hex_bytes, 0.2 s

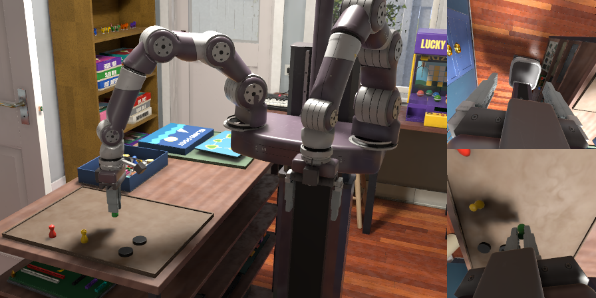R -302 660 1323, 0 100 0, 11 0 99, 13. L 210 525 1052, 0 100 0, -92 0 39, 94. Base. Camera 738, 1 34 94, 100 -2 0

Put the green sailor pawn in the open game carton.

84B96867B80480581CFF5800800800800800800000800800800
